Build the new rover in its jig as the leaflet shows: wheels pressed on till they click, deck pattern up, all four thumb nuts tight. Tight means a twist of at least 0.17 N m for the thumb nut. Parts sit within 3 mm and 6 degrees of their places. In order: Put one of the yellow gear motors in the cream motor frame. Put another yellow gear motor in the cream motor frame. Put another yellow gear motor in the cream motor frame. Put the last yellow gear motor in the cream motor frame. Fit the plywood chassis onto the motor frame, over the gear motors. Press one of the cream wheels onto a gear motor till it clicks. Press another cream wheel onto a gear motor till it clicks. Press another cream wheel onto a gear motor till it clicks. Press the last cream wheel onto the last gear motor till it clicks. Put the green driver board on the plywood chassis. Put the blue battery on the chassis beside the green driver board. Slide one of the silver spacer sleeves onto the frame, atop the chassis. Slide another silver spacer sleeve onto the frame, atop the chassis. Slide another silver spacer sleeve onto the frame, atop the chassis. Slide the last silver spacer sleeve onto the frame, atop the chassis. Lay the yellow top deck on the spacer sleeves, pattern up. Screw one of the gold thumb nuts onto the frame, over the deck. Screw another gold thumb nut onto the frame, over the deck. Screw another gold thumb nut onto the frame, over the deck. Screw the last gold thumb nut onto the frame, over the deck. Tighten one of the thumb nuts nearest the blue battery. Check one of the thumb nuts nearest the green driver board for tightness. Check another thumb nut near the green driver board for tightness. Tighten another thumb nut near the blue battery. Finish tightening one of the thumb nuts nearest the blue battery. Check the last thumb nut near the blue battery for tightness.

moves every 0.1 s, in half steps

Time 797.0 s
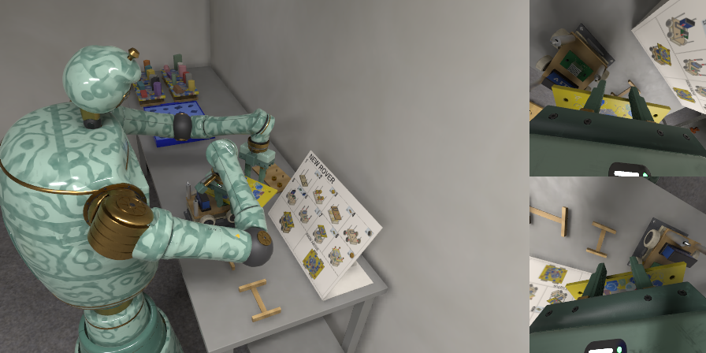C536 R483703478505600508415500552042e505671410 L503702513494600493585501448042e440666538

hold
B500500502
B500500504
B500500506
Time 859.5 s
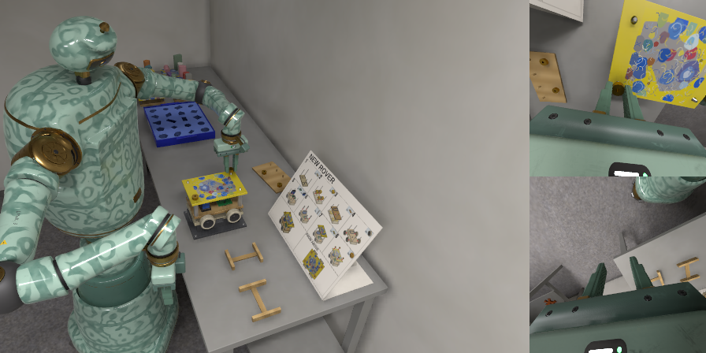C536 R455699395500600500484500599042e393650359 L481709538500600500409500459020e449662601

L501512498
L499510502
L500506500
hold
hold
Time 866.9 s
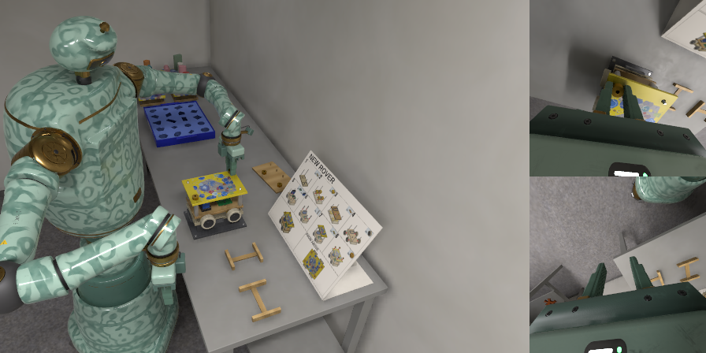C536 R455699395500600500484500599042e393650359 L482710537500600500543501410019e451655603

L498500499501610498500
L498500499501610498500e495524498
L497500501500610500500
L497500501500608500500
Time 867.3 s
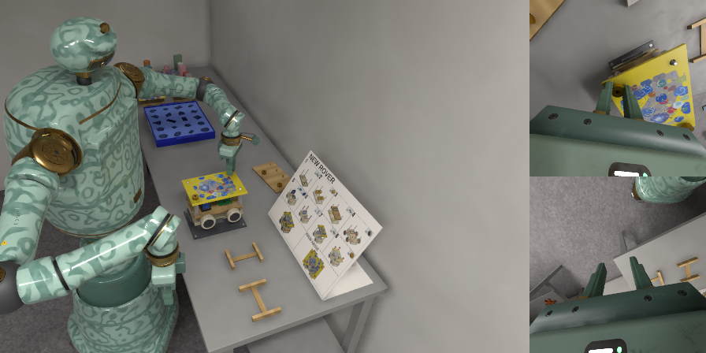C536 R455699395500600500484500599042e393650359 L482710537500600500465500406019e450659602

L497500501500610500500
L497500501500612500500
L497500501500610500500
L499500502500608500500
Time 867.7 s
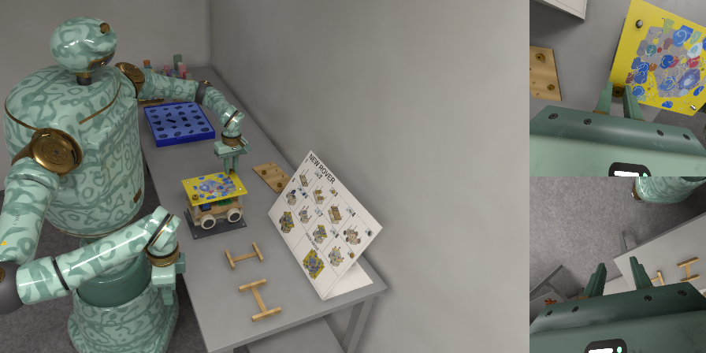C536 R455699395500600500484500599042e393650359 L482711537500600500408500461019e449663602

L499500502500600500500
L499500502501586498500e494520493
L499500502501554498500
hold
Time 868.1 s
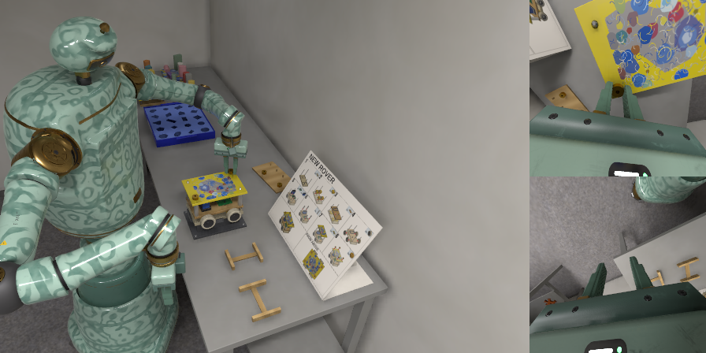C536 R455699395500600500484500599042e393650359 L482711537500600500401500512019e448666600

hold
hold
L499500502500500500511
hold
hold
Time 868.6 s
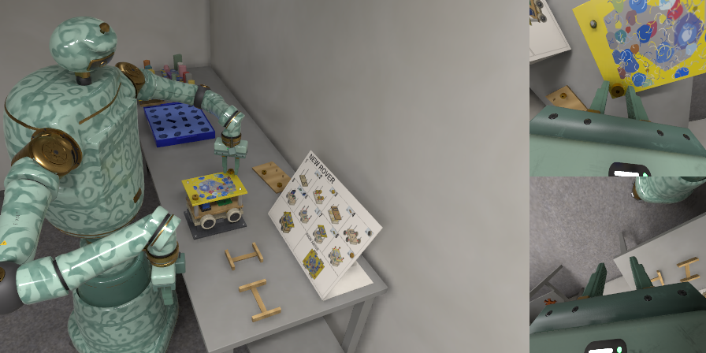C536 R455699395500600500484500599042e393650359 L482711537499600500401499512030e448666600

hold
L500498500500480500500
L501498498500446500500
L500500500500416500500
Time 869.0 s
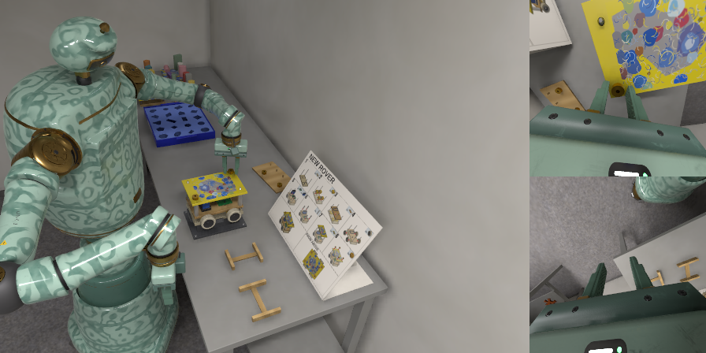C536 R455699395500600500484500599042e393650359 L482711537499600500400499502030e449665601

L498500499500398500500
L500498500500392500500
L500498500500390500500
L500500500500390500500
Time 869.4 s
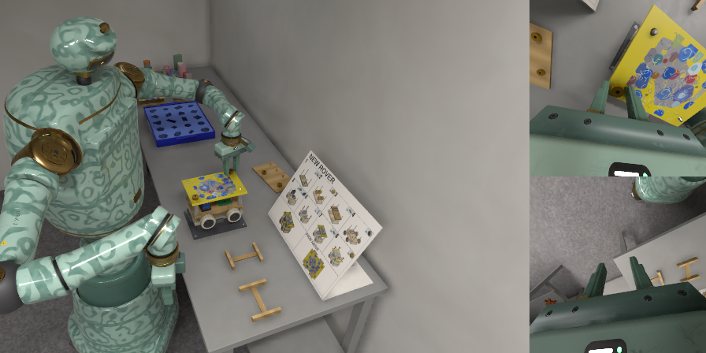C536 R455699395500600500484500599042e393650359 L482711537500600500432500426030e450661602

L498498499500390500500
L499498502500390500500e501488503
L499500502500392500500
L500500500500392500500
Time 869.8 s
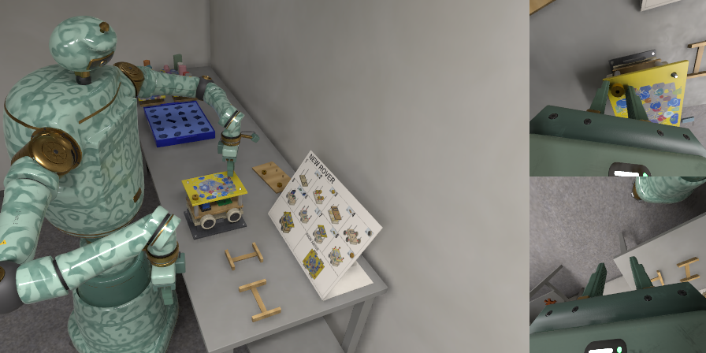C536 R455699395500600500484500599042e393650359 L482711537500600501506501400030e450658602

L500500500500390500500
L500498500500390500500
L498498499500390500500
L498498499500390500500
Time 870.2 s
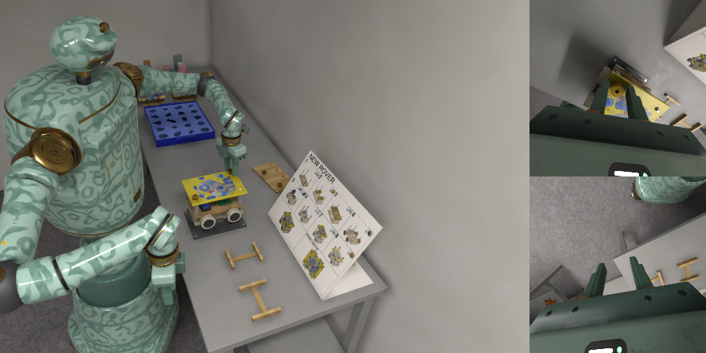C536 R455699395500600500484500599042e393650359 L482711537500600501577500436030e452654603

L499500502500390500500
L499500502500390500500
L498498499500390500500
L498498499500392500500
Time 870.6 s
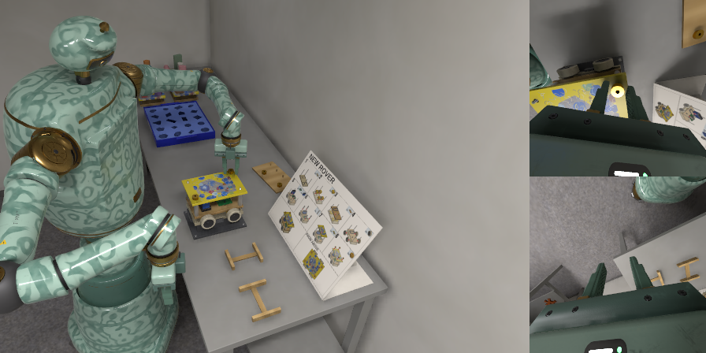C536 R455699395500600500484500599042e393650359 L482711537500600501599500511030e452650603

L500498500498392499500
L500500500498392499500
L498500499500390500500
L498500499499390502500
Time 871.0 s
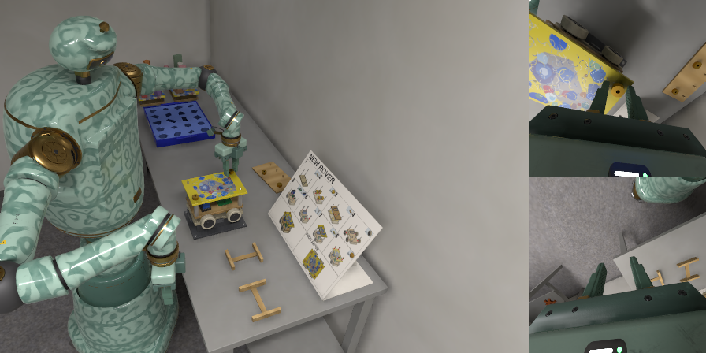C536 R455699395500600500484500599042e393650359 L482711537500600501561499579030e453647603

L500498500497388501500
L499498502500392500500e502492501
L497498501500392500500
L498498499500394500500
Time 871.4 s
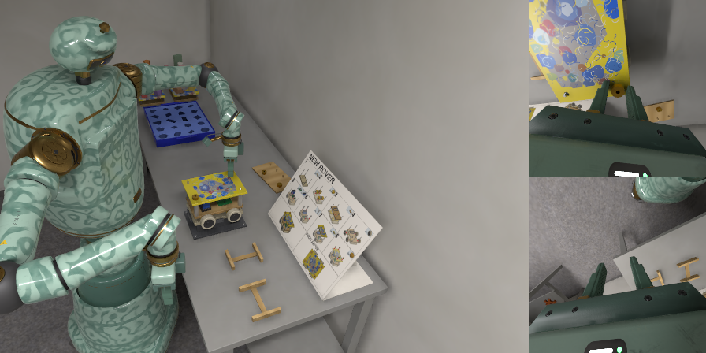C536 R455699395500600500484500599042e393650359 L481711537500600501484499599030e454645603

L500498500500404500500
L500500500500430500500
L500500500500466500500
hold
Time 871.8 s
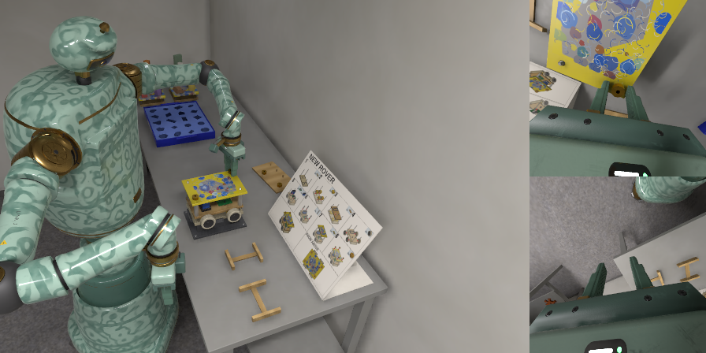C536 R455699395500600500484500599042e393650359 L482711537500600501439499579030e454642602

hold
L500500500500500500482
hold
hold
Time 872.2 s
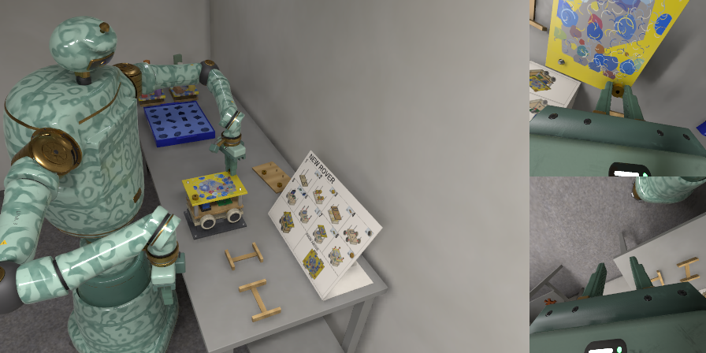C536 R455699395500600500484500599042e393650359 L482711537499600501438499578020e454642602

hold
L498498499498520499500
L498500499498554499490
L498500499500584500500
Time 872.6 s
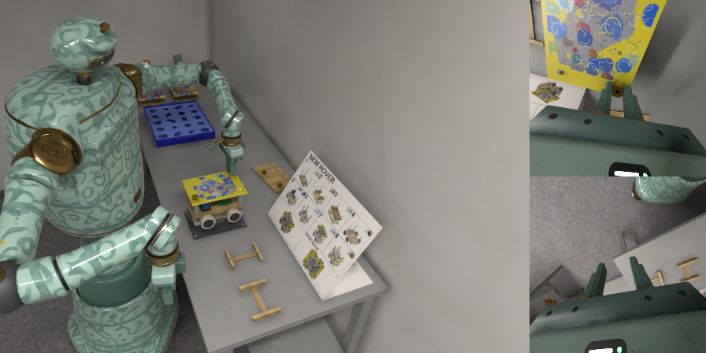C536 R455699395500600500484500599042e393650359 L482711537500600501460499592019e454643603

L498500499500600500500
L500500500500608500500
L500500500500608500500
L500500500500608500500
